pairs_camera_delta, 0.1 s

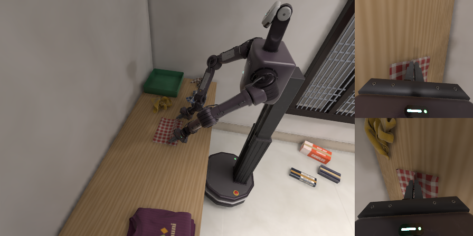R 6 0 1553, -70 39 60, 68 61 40, 2. L -47 174 1376, -73 49 47, -67 -66 -35, 2. Base. Camera 1145, 2 -71 -70

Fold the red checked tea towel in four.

R: position x=+15 y=+13 z=+9 rotation rx=+0.3 ry=-0.6 rz=+0.5 grip=-2 | L: position x=+16 y=+13 z=+9 rotation rx=+0.3 ry=-0.1 rz=+0.8 grip=-2 | base forward=+0 left=+0 turn_left=+0.0
